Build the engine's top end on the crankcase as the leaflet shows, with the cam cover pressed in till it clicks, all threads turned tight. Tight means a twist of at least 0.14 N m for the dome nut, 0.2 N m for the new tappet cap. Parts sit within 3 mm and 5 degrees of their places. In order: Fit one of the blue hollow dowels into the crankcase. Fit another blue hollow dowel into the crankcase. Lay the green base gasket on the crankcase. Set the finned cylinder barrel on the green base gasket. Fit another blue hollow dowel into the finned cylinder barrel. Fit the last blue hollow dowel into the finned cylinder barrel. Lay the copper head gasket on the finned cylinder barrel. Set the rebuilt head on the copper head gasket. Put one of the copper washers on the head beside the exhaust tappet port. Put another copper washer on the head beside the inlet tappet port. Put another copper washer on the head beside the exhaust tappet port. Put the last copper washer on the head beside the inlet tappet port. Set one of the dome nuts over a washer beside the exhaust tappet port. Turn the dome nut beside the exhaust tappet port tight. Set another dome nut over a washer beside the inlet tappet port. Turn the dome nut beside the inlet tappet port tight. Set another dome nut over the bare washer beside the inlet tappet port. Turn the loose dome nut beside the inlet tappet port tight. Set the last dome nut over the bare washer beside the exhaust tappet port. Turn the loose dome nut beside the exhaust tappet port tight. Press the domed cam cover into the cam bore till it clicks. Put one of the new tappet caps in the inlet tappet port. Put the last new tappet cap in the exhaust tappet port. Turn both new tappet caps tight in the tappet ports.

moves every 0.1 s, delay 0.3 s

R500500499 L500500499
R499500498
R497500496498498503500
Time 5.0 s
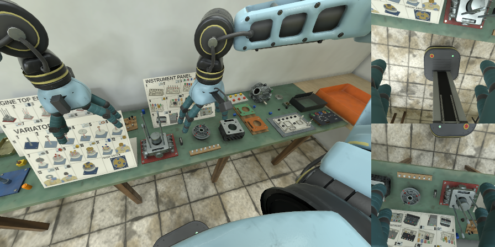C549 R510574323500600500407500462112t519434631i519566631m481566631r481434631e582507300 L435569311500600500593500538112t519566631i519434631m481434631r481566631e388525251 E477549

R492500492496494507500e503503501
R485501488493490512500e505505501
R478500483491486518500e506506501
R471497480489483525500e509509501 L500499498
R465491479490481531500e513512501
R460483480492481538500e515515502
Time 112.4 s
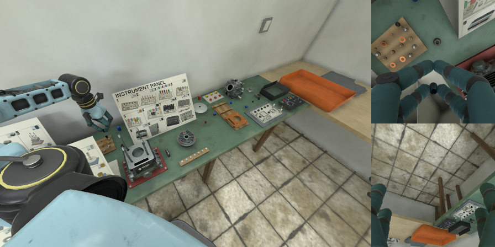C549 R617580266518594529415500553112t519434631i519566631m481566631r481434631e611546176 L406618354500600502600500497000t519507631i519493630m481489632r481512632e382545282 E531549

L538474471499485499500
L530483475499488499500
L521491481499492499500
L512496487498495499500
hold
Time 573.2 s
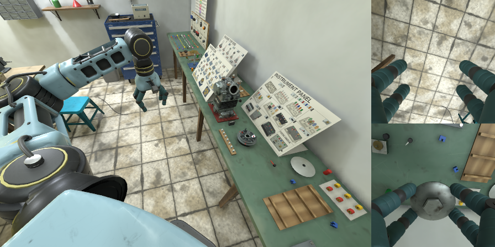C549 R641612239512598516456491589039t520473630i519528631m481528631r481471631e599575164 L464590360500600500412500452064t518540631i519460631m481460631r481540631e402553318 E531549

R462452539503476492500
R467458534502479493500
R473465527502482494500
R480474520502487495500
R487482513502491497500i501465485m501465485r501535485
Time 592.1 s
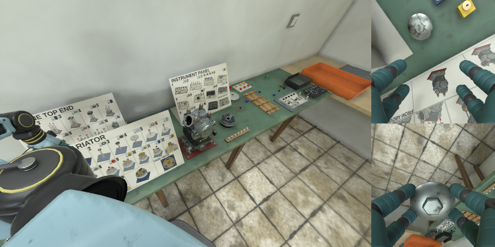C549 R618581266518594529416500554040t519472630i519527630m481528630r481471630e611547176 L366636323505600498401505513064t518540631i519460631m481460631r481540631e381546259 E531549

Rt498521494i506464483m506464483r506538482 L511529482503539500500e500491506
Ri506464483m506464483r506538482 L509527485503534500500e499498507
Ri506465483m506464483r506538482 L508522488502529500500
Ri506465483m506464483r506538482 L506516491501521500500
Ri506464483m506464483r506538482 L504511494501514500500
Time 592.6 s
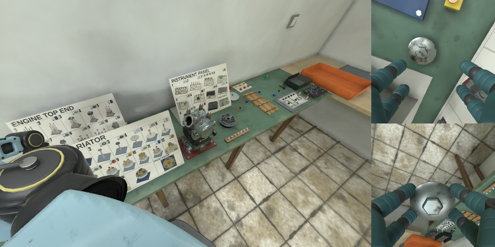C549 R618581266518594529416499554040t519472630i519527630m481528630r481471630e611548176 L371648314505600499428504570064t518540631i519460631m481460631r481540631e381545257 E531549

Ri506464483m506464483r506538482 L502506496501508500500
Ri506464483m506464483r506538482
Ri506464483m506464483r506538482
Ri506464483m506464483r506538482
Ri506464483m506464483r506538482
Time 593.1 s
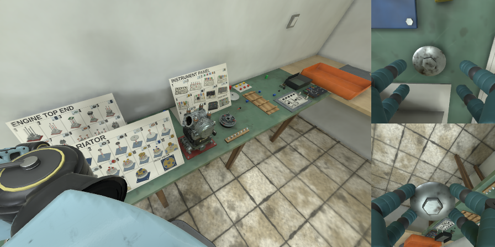C549 R618581266518594529416499554040t519472630i519527630m481528630r481471630e611548176 L373655310505600500454502589064t518540631i519460631m481460631r481540631e381546257 E531549

Ri506464483m506464483r506538482
Ri506464483m506464483r506538482 L501504498
Ri506464483m506464483r506538482 L501508496
Ri506464483m506464483r506538482 L501515495501500500500
Ri506464484m506464483r506538482 L501521496
Ri506464484m506464483r506538482 L501523497
Ri506464483m506464483r506538482 L500522498
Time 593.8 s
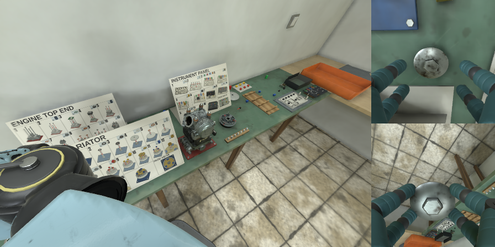C549 R618581266518594529416499554040t519472630i519527630m481528630r481471630e611548176 L373658309505600501455501589064t518540631i519460631m481460631r481540631e381547258 E531549

Ri506464483m506464483r506538482 L500516500
Ri506465484m506464483r506538482 L500510500
Ri506464484m506464483r506538482 L500505500
Ri506464484m506464483r506538482
Ri506464483m506464483r506538482 L500500499
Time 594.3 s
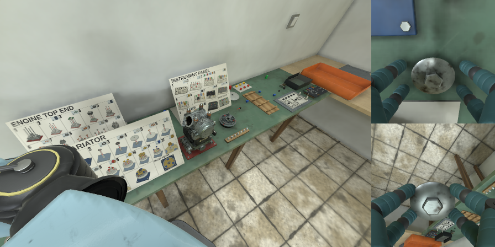C549 R618581266518594529416499554040t519472630i519527630m481528630r481471630e611548176 L374666308505600501455501589064t518540631i519460631m481460631r481540631e381551261 E531549

Ri506464483m506464483r506538482
Ri506464484m506464483r506538482
Ri506464484m506464483r506538482
Ri506464484m506464483r506538482
Ri506464483m506464483r506538482 L501500500
Ri506465484m506464483r506538482
Ri506465484m506464483r506538482
Ri506464484m506464483r506538482
Ri506464484m506464483r506538482
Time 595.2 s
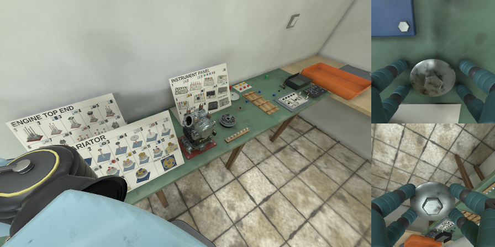C549 R618581266518594529416499554040t519472630i519527630m481528630r481471630e611548176 L374667309504600501455501589064t518540631i519460631m481460631r481540631e380552262 E531549

Ri506464483m506464483r506538482
Ri506464483m506464483r506538482
Ri506465484m506464483r506538482 Lt500489500i500511500m500511500r500489500
Ri506465484m506464483r506538482 Lt500497500i500505500m500505500r500496500
Ri506464484m506464483r506538482 Lt500493499i500510499m500510499r500490499
Ri506464484m506464483r506538482 Lt500491499i500513498m500513498r500487498
Ri506464484m506464483r506538482 Lr500487498
Ri506464484m506464483r506538482 Lt500491499i500512498m500511498r500488498
Ri506464484m506464483r506538482
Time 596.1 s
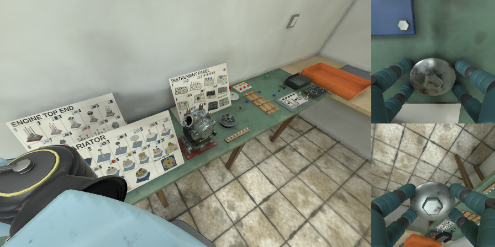C549 R618581266518594529416499554040t519472630i519527630m481528630r481471630e611548176 L374667309504600501455501589053t518535631i519466631m481466631r481534631e380552262 E531549

Ri506465484m506464483r506538482 Lm500510498
Ri506465484m506464483r506538482
Ri506465484m506464483r506538482
Ri506464484m506464483r506538482
Ri506464484m506464483r506538482
Ri506464484m506464483r506538482
Ri506464484m506464483r506538482
Ri506464484m506464483r506538482 L500499499t500486497i500522494m500521494r500478494
Ri506465484m506464483r506538482 L500497499t500474491i500539483m500538483r500461483
Ri506465484m506464483r506538482 L500492500t500466485i500549472m500548472r500452472
Ri506465484m506464483r506538482 L501485502500499500500t500468487i500547474m500546475r500454474
Ri506464484m506464483r506538482 L501476506499498499500t499471489i500544477m500543477r500456477
Ri506464484m506464483r506538482 L501466510498497497500t499473490i500543479m500541479r500459479e502487491
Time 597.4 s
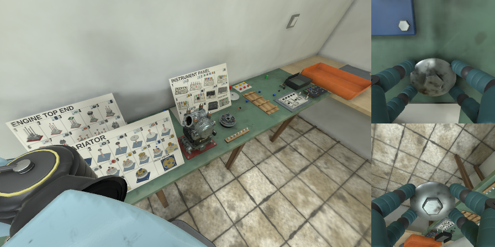C549 R618581266518594529416499554040t519472630i519527630m481528630r481471630e611548176 L374667309504600501455501589041t519528630i519471630m481472630r481528631e381551261 E531549

Ri506464484m506464483r506538482 L502456517496495496500t499475491i500541481m500540481r500460481e502487492
Ri506464484m506464483r506538482 L503448525495493494500i500540481m500539481r500461481
Ri506464484m506464483r506538482 L505442532494491493500t499476492i500540482m500538482r500462482
Ri506465484m506464483r506538482 L507440539493490492500m500538483
Ri506465484m506464483r506538482 L511439542492489492500i500539483
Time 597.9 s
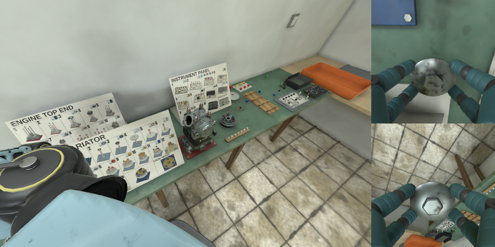C549 R618580266518594529416500554040t519472630i519527630m481528630r481471630e611547176 L374654312507600499451504587040t520527630i519471630m481472630r481527630e381546259 E531549

Ri506465484m506464483r506538482 L516440543491488492500
Ri506464484m506464483r506538482 L522440540491488492500
Ri506464484m506464483r506538482 L528441535491488493500
Ri506464484m506464483r506538482 L535442528492487493500
Ri506464484m506464483r506538482 L543444519492487494500
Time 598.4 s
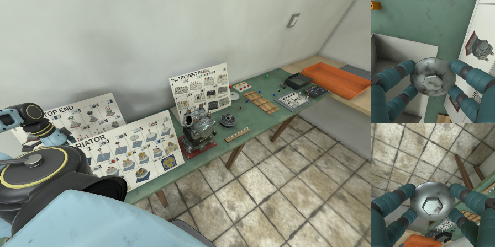C549 R618580266518594529416500554040t519472630i519527630m481528630r481471630e611547176 L378628328518598490439518577040t520527630i519471630m481472630r481528630e381542265 E531549

Ri506464484m506464483r506538482 L550448510491486494500t498477492i501538483m501537483r501463483
Ri506465484m506464483r506538482 L556453501491486494500
Ri506465484m506464483r506538482 L560459494491486494500
Ri506465484m506464483r506538482 L564465487491487494500t499476492i501540482m501538483r501462483
Ri506464484m506464483r506538482 L567473483490487494500i501540481m501538482r501462482
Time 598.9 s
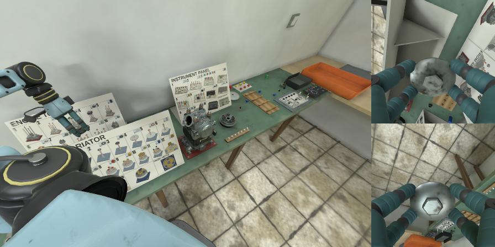C549 R618580266518594529416500554040t519472630i519527630m481528630r481471630e611547176 L395603339529594483428533561040t520528630i519471630m481472630r481528630e382539273 E531549

Ri506464484m506464483r506538482 L569481479490486494500
Ri506464484m506464483r506538482 L571489478489486493500i501539482m501538482r501462482
Ri506464484m506464483r506538482 L571497477488486493500
Ri506464484m506464483r506538482 L571505477487486492500
Ri506465484m506464483r506538482 L571511478487486493500i501539482m501538482r501462482
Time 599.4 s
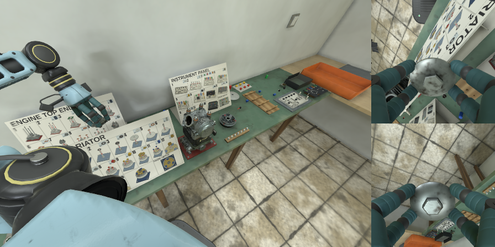C549 R618580266518594529416500554040t519472630i519527630m481528630r481471630e611547176 L423589334539589478420545539040t519528630i519471630m481472630r481528630e382537273 E531549

Ri506465484m506464483r506538482 L571516479486486493500i501539482m501538482r501462482
Ri506465484m506464483r506538482 L570521479485486493500i501539482m501538482r501462482
Ri506464484m506464483r506538482 L570524480484486492500i501539482m501538482r501462482
Ri506464484m506464483r506538482 L569525480483486493500i501539482m501538482r501462482
Ri506464484m506464483r506538482 L568525480483487493500i501539482m501538482r501462482
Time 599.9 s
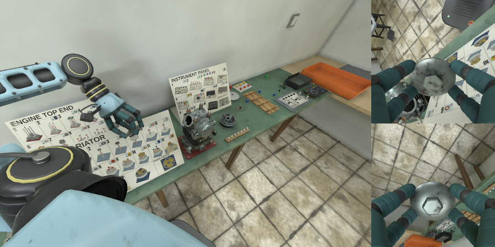C549 R618580266518594529416500554040t519472630i519527630m481528630r481471630e611547176 L455591325552581471419557512040t519528630i519471630m481472630r481528630e382537279 E531549

Ri506464484m506464483r506538482 L566525479483487494500i501539482m501538482r501462482
Ri506464484m506464483r506538482 L561523480485488494500i501539482m501538482r501462482
Ri506465484m506464483r506538482 L552519482487490495500i501539482m501538482r501462482
Ri506465484m506464483r506538482 L540515485489492496500i501539482m501538482r501462482
Ri506465484m506464483r506538482 L528510489492494497500i502539482m502538482r502462482
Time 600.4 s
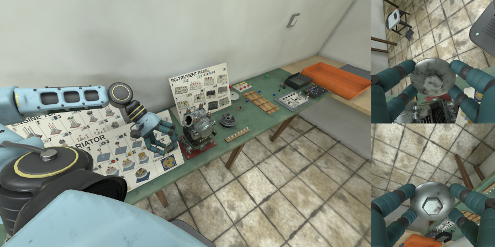C549 R618580266518594529416500554040t519472630i519527630m481528630r481471630e611547176 L486602316565567463424563481040t519528630i519471630m481472630r481528630e387545298 E531549

Ri506464484m506464483r506538482 L517507493495496498500i502539482m502538482r502462482
Ri506464484m506464483r506538482 L508503496i502539482m502538482r502462482
Ri506464484m506464483r506538482 L503501498i502539482m502538482r502462482
Ri506464484m506464483r506538482 Li502539482m502538482r502462482
Ri506465484m506464483r506538482 Li502539481m502538482r502462482
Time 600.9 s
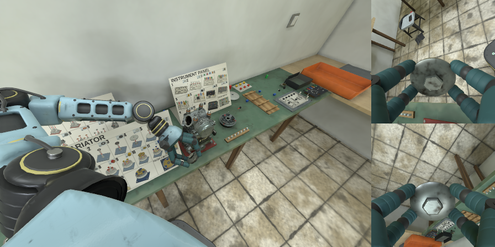C549 R618580266518594529416499554040t519472630i519527630m481528630r481471630e611547176 L503608310572557461431561463040t519528630i519471630m481472630r481528630e394554309 E531549

Ri506465484m506464483r506538482 Li502539481m502538482r502462482
Ri506465484m506464483r506538482 Li502539482m502538482r502462482 B501499502
Ri506464484m506464483r506538482 Li502539482m502538482r502462482 B503496508
Ri506464484m506464483r506538482 Li502539482m502538482r502462482 B506491517
Ri506464484m506464483r506538482 Li502539482m502538482r502462482 B509486526
Ri506464484m506464483r506538482 Li502539482m502538482r502462482 B512481536
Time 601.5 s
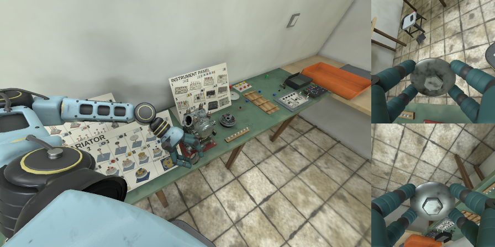C549 R618580266518594529416499554040t519472630i519527630m481528630r481471630e611547176 L504609309572557461431562462040t519528630i519471630m481472630r481528630e394554310 E531549

Ri506465484m506464483r506538482 Li502539482m502538482r502462482 B516477544
Ri506465484m506464483r506538482 Li502539482m502538482r502462482 B519473552
Ri506465484m506464483r506538482 Li502539482m502538482r502462482 B522469560
Ri506464484m506464483r506538482 Li502539482m502538482r502462482 B524466566
Ri506464484m506464483r506538482 Li502539482m502538482r502462482 B526464571
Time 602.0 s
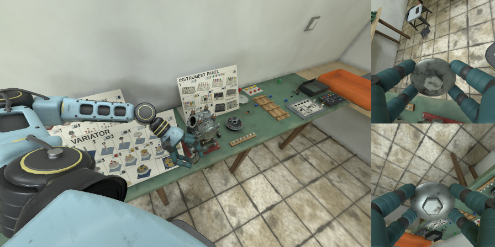C549 R618580266518594529416500554040t519472630i519527630m481528630r481471630e614547179 L504609310573557461431562462040t519528630i519471630m481472630r481528630e395555308 E531549

Ri506464484m506464483r506538482 Li502539482m502538482r502462482 B528462575
Ri506464484m506464483r506538482 Li502539482m502538482r502462482 B529460579
Ri506465484m506464483r506538482 Li502539482m502538482r502462482 B530459581
Ri506465484m506464483r506538482 Li502539482m502538482r502462482 B531459582
Ri506465484m506464483r506538482 Li502539482m502538482r502462482 B531459582
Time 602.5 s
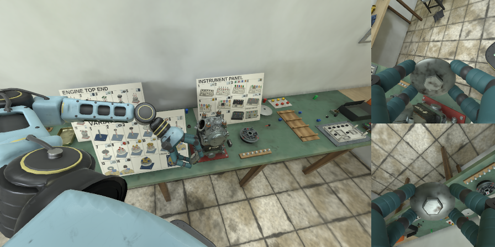C549 R618580266518594529416499554040t519472630i519527630m481528630r481471630e611547176 L504609310573557461431562462040t519528630i519471630m481472630r481528630e395555310 E531549

Ri506464484m506464483r506538482 Li502539482m502538482r502462482 B530459581
Ri506464484m506464483r506538482 Li502539482m502538482r502462482 B529461578
Ri506464484m506464483r506538482 Li502539482m502538482r502462482 B527463574
Ri506464484m506464483r506538482 Li502539482m502538482r502462482 B525465569
Ri506465484m506464483r506538482 Li502539482m502538482r502462482 B523467563
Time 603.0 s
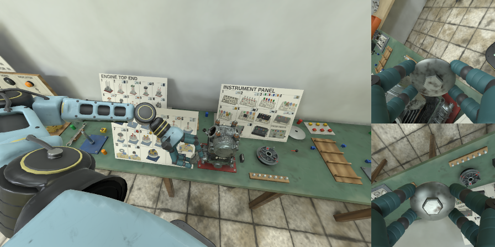C549 R618581266518594529416499554040t519472630i519527630m481528630r481471630e611547176 L504609310572557461431562462040t519528630i519471630m481472630r481528630e394555310 E531549

Ri506465484m506464483r506538482 Li502539482m502538482r502462482 B521470557
Ri506465484m506464483r506538482 Li502539481m502538482r502462482 B518474550
Ri506464484m506464483r506538482 Li502539481m502538482r502462482 B515479542
Ri506464484m506464483r506538482 Li502539481m503538482r503462482 B511483532
Ri506464484m506464483r506538482 Li503539482m503538482r503462482 B508488523
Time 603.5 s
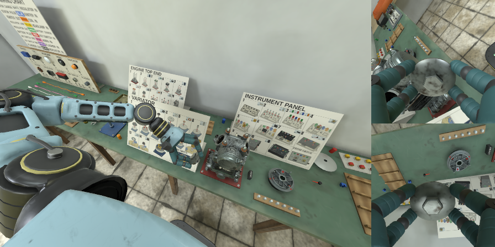C549 R618581266518594529416499554040t519472630i519527630m481528630r481471630e610547176 L504609309572557461431562462040t519528630i519471630m481472630r481528630e394554310 E531549

Ri506464484m506464483r506538482 Li503539482m503538482r503462482 B505493514
Ri506465484m506464483r506538482 Li503539482m503538482r503462482
Ri506465484m506464483r506538482 Li503539482m503538482r503462482
Ri506465484m506464483r506538482 Li503539482m503538482r503462482
Ri506464484m506464483r506538482 Li503539482m503538482r503462482
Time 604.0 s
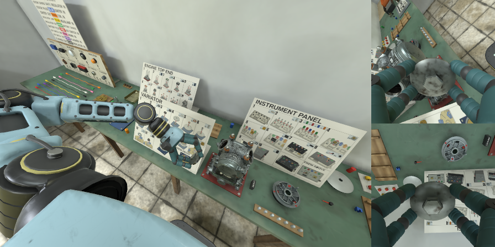C549 R618581266518594529416499554040t519472630i519527630m481528630r481471630e610548176 L504609309572557461431562462040t519528630i519471630m481472630r481528630e394554310 E531549

Ri506464484m506464483r506538482 Li503539482m503538482r503462482
Ri506464484m506464483r506538482 Li503539482m503538482r503462482
Ri506465484m506464483r506538482 Li503539482m503538482r503462482
Ri506465484m506464483r506538482 Li503539482m503538482r503462482
Ri506465484m506464483r506538482 Li503539482m503538482r503462482
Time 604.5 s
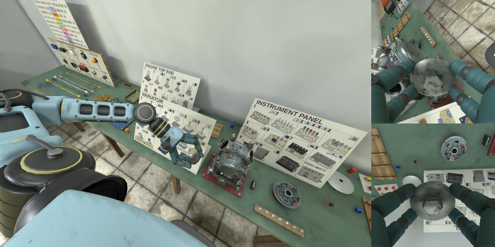C549 R618580266518594529416499554040t519472630i519527630m481528630r481471630e611547176 L504609309573557461431562462040t519528630i519471630m481472630r481528630e394554310 E531549

Ri506464484m506464483r506538482 Li503539482m503538482r503462482
Ri506464484m506464483r506538482 Li503539482m503538482r503462482
Ri506464484m506464483r506538482 Li503539482m503538482r503462482
Ri506465484m506464483r506538482 L500499501i503539482m503538482r503462482
Ri506465484m506464483r506538482 L502499505t499476493i503539482m503538482r503462482
Ri506465484m506464483r506538482 L507498511i503539482m503538482r503462482
Ri506464484m506464483r506538482 L515498519i503539481m503538482r503462482
Ri506464484m506464483r506538482 L523498527i503539481m503538482r503462482
Ri506464484m506464483r506538482 L532498534500499500500t499477493i503539483m503537483r503463483
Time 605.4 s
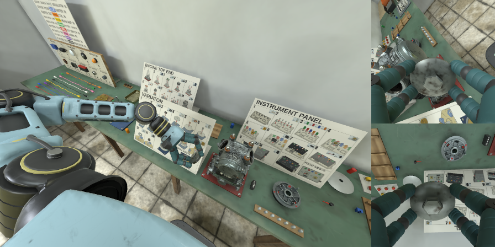C549 R618580266518594529416499554040t519472630i519527630m481528630r481471630e611547176 L505609311573557461431562462040t519528630i519471630m481472630r481528630e395555310 E531549

Ri506465484m506464483r506538482 L537499537i503538483m503537483r503463483
Ri507465484m506464483r506538482 L538500533i503538483m503537484r503463484
Ri507465484m506464483r506538482 L534501527i503538483m503536484r503464484
Ri507464484m506464483r506538482 L526501519i503537483m503536484r503464484
Ri507464484m506464483r506538482 L517501511i503537483m503536484r503464484
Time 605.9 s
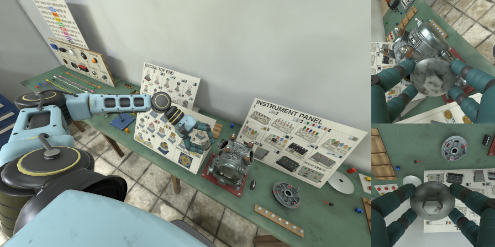C549 R618580266518594529416500554040t519472630i519527630m481528630r481471630e611547175 L519608325572557460431561461040t519528630i519471630m481472630r481528630e408564321 E531549

Ri507464484m506464483r506538482 L508500505i503537483m503537484r503464484
Ri507465484m506464483r506538482 Li503537484m503537484r503464484
Ri507465484m506464483r506538482 Li503537484m503537484r504464484
Ri507465484m506464483r506538482 Li504537483m504536484r504464484
Ri507464484m506464483r506538482 Li504537483m504536484r504464484
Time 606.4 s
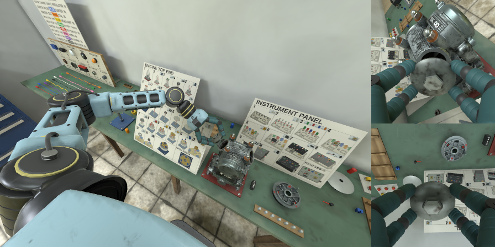C549 R618580266518594529416499554040t519472630i519527630m481528630r481471630e610548175 L527609331572557461431561461040t519528630i519471630m481472630r481528630e415568325 E531549

Ri507464484m506464483r506538482 Li504537483m504536484r504464484
Ri507464484m506464483r506538482 Li504537483m504537484r504464484
Ri507465484m506464483r506538482 L498499500i504537483m504537484r504464484
Ri507465484m506464483r506538482 Li504537483m504537484r504464484
Ri507465484m506464483r506538482 Li504537483m504536484r504464484
Ri507464484m506464483r506538482 Li504537483m504536484r504464484
Ri507464484m506464483r506538482 Li504537483m504536484r504464484
Ri507464484m506464483r506538482 Li504537483m504537484r504464484
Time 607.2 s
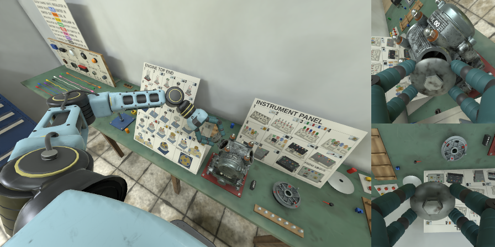C549 R618580266518594529416499554040t519472630i519527630m481528630r481471630e611548175 L526609331573557461431562461040t519528630i519471630m481472630r481528630e415568325 E531549

Ri507465484m506464483r506538482 Li504537483m504537484r504464484
Ri507465484m506464483r506538482 L500501498i504537483m504537483r504464484
Ri507465484m506464483r506538482 L502502497i504537483m504536484r504464484
Ri507464484m506464483r506538482 L505504495i504537483m504536484r504464484
Ri507464484m506464483r506538482 L508506493500499499500i504537483m504537484r504464484e506501503
Ri507464484m506464483r506538482 L509507492i504537483m504537483r504464484
Ri507465484m506464483r506538482 L509507492i504537483m504537483r504464484
Ri507465484m507464483r506538482 L508506493i504537483m504536484r504464484
Ri507465484m507464483r506538482 L506505495i504537483m504536484r504464484
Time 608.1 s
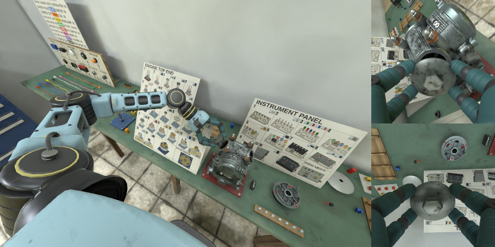C549 R618580266518594529416499554040t519472630i519527630m481528630r481471630e611548175 L528610330573557461432562461040t519528630i519471630m481472630r481528630e416568326 E531549

Ri507464484m507464483r506538482 L504503496i504537483m504537484r504464484
Ri507464484m507464483r506538482 L502502497i504537483m504537483r504464484
Ri507464484m507464483r506538482 L501501498t498478493i504537483m504537483r504464484
Ri507465484m507464483r506538482 Li504537483m504536484r504464484
Ri507465484m507464483r506538482 L499499499500500499500t498477493i504538483m504537484r504463484
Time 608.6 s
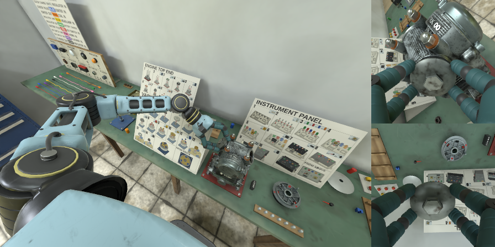C549 R618581266518594529416499554040t519472630i519527630m481528630r481471630e610548175 L532613327573556462432562461040t519528630i519471630m481472630r481528630e419570327 E531549

Ri507465484m507464483r506538482 Li504539482m504538483r504462483
Ri507464484m507464483r506538482 Li504539481m504538482r504462482
Ri507464484m507464483r506538482 L500499499500500500500i504539482m504538482r504462482
Ri507464484m507464483r506538482 L500500499i504538482m504538482r504463482
Ri507465484m507464483r506538482 L501500498i504538483m504538483r504463483
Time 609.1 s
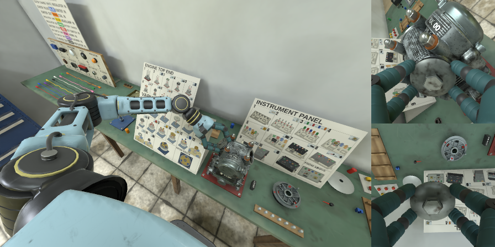C549 R618580266518594529416499554040t519472630i519527630m481528630r481471630e611548175 L532613327574556462432562461041t518528630i519471630m481472630r481528630e419570327 E531549

Ri507465484m507464483r506538482 Li504538483m504538483r504463483
Ri507465484m507464483r506538482 Li504539482m504538483r504463483
Ri507464484m507464483r506538482 Li504538483m504537483r504463483
Ri507464484m507464483r506538482 Li504538483m504537483r504463483
Ri507464484m507464483r506538482 Li504538483m504537483r504463483
Ri507465484m507464483r506538482 Li504538482m504537483r504463483
Ri507465484m507464483r506538482 L501500499503502498500i504538482m504537483r504463483
Ri507465484m507464483r506538482 L501500499507505496500i504538483m504537483r504463483
Ri507464484m507464483r506538482 L501500499511508493500i504538483m504538483r504463483
Ri507464484m507464483r506538482 L501500499514510492500i504538483m504538483r504463483
Ri507464484m507464483r506538482 L501500499515512491500i504538483m504538483r504463483
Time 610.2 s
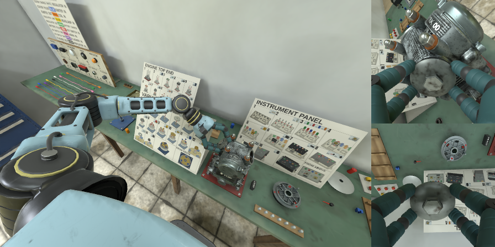C549 R618580266518594529416499554040t519472630i519527630m481528630r481471630e611548175 L533613327574556462433564463041t518528630i519471630m481472630r481528630e420570327 E531549

Ri507465484m507464483r506538482 L501500498516512491500i504538483m504537483r504463483
Ri507465484m507464483r506538482 L500500498514511492500i504538482m504537483r504463483
Ri507465484m507464483r507538482 L501500499512509493500i504538482m504537483r504462483
Ri507464484m507464483r507538482 L500500500509507494500i504538482m504538483r504462483
Ri507464484m507464483r507538482 Li504537483m504537483r504463484
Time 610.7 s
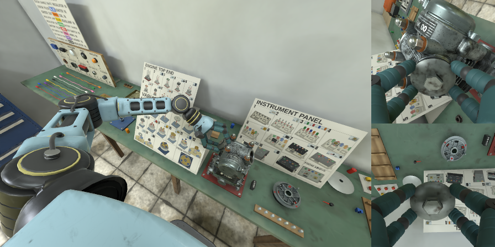C549 R618580266518594529416500554040t519472630i519527630m481528630r481471630e611548176 L533613327574555462437576487040t518528630i519472630m481472630r481529630e420572326 E531549

Ri507464484m507464483r507538482 L500500499i504537483m504537484r504463484
Ri507465484m507464483r507538482 L500500499i504537483m504535484r504464484
Ri507465484m507464483r507538482 Lt501478492i500532486m500528487r500474489
Ri507465484m507464483r507538482 Lt501485496i500521493m500521492r500481493
Ri507465484m507464483r507538482 Lt501494500i500513497m500511497r500490497
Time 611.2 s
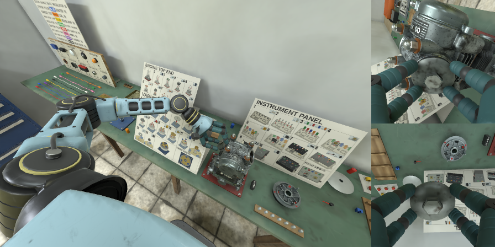C549 R618580266518594529416500554040t519472630i519527630m481528630r481471630e611547176 L532613328575554462441581498033t518526630i519477628m481478629r481521629e419572326 E531549

Ri507464484m507464483r507538482 Lt500498501i500508499m500505499r500495499
Ri507464484m507464483r507538482 Lt500500501i500505499m500503499r500498499
Ri507464484m507464483r507538482 Lt500505502i500497501m500494501r500506501
Ri507465484m507464483r507538482 Lt500511502i500490502m500487502r500513502
Ri507465484m507464483r507538482 Lt500512502i500488502m500485502r500515502
Ri507465484m507464483r507538482 Lt500513502i500486502m500484502r500516502
Ri507465484m507464483r507538482 Li500485502m500488500r500514501
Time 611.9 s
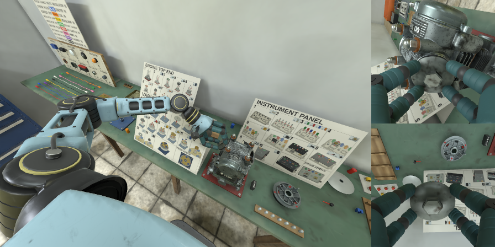C549 R618580266518594529416500554040t519472630i519527630m481528630r481471630e611548175 L532612328575554461441581499030t519523629i519477629m481480629r481521629e419572326 E531549

Ri507464484m507464483r507538482 Lt500502500i500486501m500496500r500504500
Ri507464484m507464483r507538482 Lt500499500i500496500m500495500r500499500
Ri507464484m507464483r507538482 L501499498i500502500m500494501
Ri507465484m507464483r507538482 L499498499499501501500i500504500
Ri507465484m507464483r507538482 L495495502499502501500m500493501
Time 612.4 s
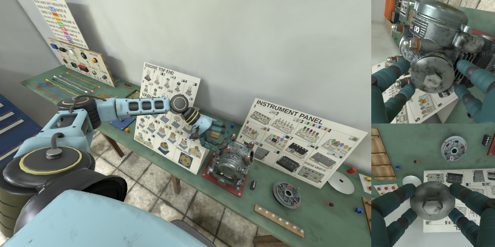C549 R618580266518594529416500554040t519472630i519527630m481528630r481471630e611547175 L532613328575554462442581499058t519537631i519462631m481468630r481538631e419572326 E531549

Ri507465484m507464483r507538482 L491493504499503501500i500502500m500493501
Ri507465484m507464483r507538482 L489492504499503501500m500497501
Ri507464484m507464483r507538482 L490493503499503501500m500501500
Ri507464484m507464483r507538482 Lm500503500
Ri507465484m507464483r507538482 L497498501
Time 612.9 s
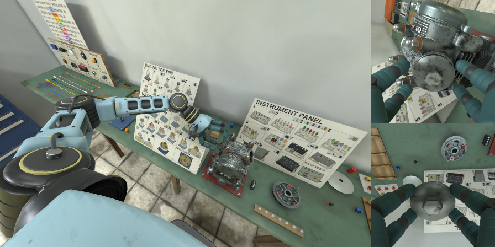C549 R618581266518594529416499554040t519472630i519527630m481528630r481471630e610548175 L530611328574554460441581499055t519535631i519464631m481463631r481535631e417571325 E531549

Ri507465484m507464483r507538482
Ri507465484m507464483r507538482
Ri507465484m507464483r507538482
Ri507464484m507464483r507538482
Ri507464484m507464483r507538482
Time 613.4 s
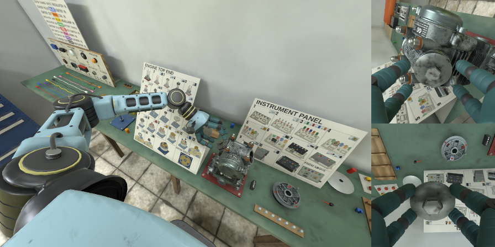C549 R618580266518594529416499554040t519472630i519527630m481528630r481471630e611548175 L528610329573554458440580500054t519535631i519464631m481464631r481535631e417571325 E531549

Ri507465484m507464483r507538482
R500499498i507465484m507464483r507538482
R501498497500501500500i507465484m507464483r507538482
R501497497i507465484m507464483r507538482
R501497497i507464484m507464483r507538482
R501497497501501501500i507464484m507464483r507538482
R501496497501502501500i507465484m507464483r507538482
R501496497i507465484m507464483r507538482
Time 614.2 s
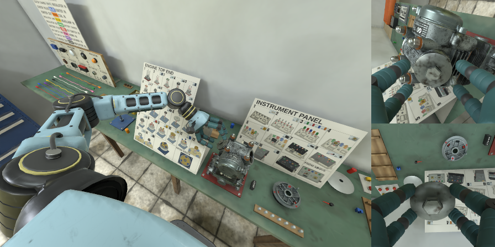C549 R618580265518594529416499554040t519472630i519527630m481528630r481471630e610548175 L528610329573554458440580500054t519535631i519464631m481464631r481535631e417571325 E531549

R501496497i507465484m507464483r507538482
R500496498i507465484m507464483r507538482
R499495499500500501500i507465484m507464483r507538482e501496501
R498495500i507464484m507464483r507538482e500495501
R498495500i507464484m507464483r507538482e501494501
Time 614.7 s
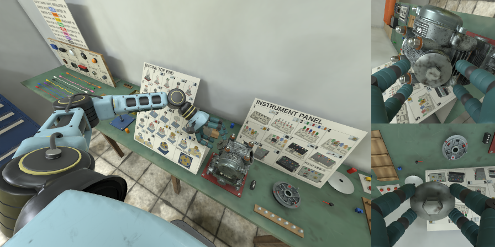C549 R619579264518594529417498556040t519472630i519527630m481528630r481471630e610549175 L528610329573554458440580500054t519535631i519464631m481464631r481535631e417571325 E531549

R498494501i507465484m507464483r507538482e500493501
R497494501501499500500i507465484m507464483r507538482
R497494501i507465484m507464483r507538482
R497494501500499499500i507465484m507464483r507538482e498487501
R498494501499499499500i507465484m507464483r507538482e493463497
